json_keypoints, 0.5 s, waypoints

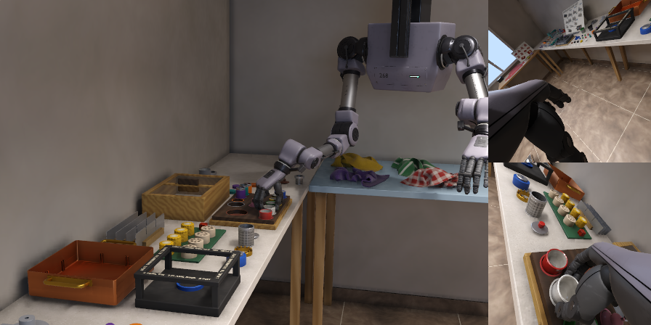R 565 -263 49, 0 0 -100, 89 -45 0, 40, tips 15 18 124, 23 73 125, 5 73 125, -12 43 56, -28 40 51. L 592 425 246, 0 0 -100, -100 0 0, 96, tips 15 12 123, 26 -105 124, 5 -106 125, -16 -106 122, -40 -102 103. Base. Camera 2218 862 628, -78 -59 -20, -60 80 0
{"right": {"points": [565.5, -263.2, 169.5, 538.6, -249.4, 49.5, 592.1, -276.7, 49.4], "thumb": [14.9, 17.9, 124.4], "index": [22.8, 72.8, 125.2], "middle": [5.0, 73.1, 125.4], "ring": [-11.8, 43.1, 56.0], "little": [-27.7, 39.9, 51.2]}, "left": {"points": [592.4, 424.8, 365.9, 534.5, 424.8, 245.9, 650.5, 424.8, 245.9], "thumb": [15.0, 12.0, 123.1], "index": [25.9, -105.4, 124.4], "middle": [5.0, -106.2, 125.3], "ring": [-16.1, -106.3, 121.7], "little": [-39.7, -102.0, 103.2]}, "base": [0.0, 0.0, 0.000]}

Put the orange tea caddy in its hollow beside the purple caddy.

{"right": {"points": [560.7, -269.3, 207.7, 527.9, -252.3, 87.8, 593.3, -286.0, 87.7], "thumb": [14.9, 12.7, 124.4], "index": [23.9, 80.7, 125.3], "middle": [5.0, 81.0, 125.4], "ring": [-11.7, 39.8, 63.0], "little": [-26.6, 37.7, 57.1]}, "base": [-0.2, 0.0, 0.000]}
